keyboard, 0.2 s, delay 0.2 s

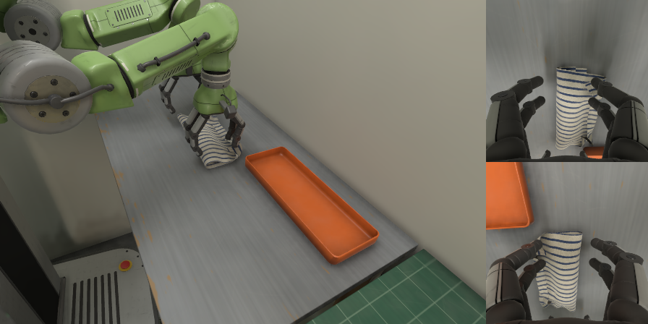R -39 389 571, 0 100 0, -89 0 -46, 74, tips 18 -45 147, 18 45 147, -18 45 147, -18 -45 147. L -136 386 755, 0 100 0, 89 0 46, 73, tips 18 44 147, 18 -45 147, -18 -45 147, -18 45 146. Base. Camera 448, 5 61 79, 100 -7 0

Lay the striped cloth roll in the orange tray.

R> f13 w1 x3 thumb 0 3 0 index 0 -3 0 middle 0 -2 0 ring 0 3 0 L> d2 f14 w1 x2 thumb 0 -2 0 index 0 3 0 middle 0 3 0 ring 0 -3 0
